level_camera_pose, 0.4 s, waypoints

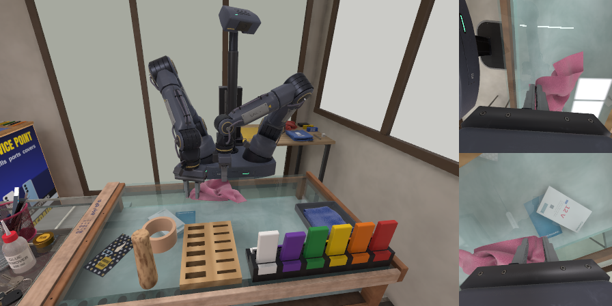R -133 472 680, 0 100 0, -98 0 20, 29. L -14 439 753, 0 100 0, 8 0 -100, 2. Base. Camera 1405, 1 40 92, 100 -2 0
R467618420500600500402500520029 L497610438500600500508500400002 B500500500

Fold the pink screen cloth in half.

R467619420500600500402500520023 L497610438500600500508500400004
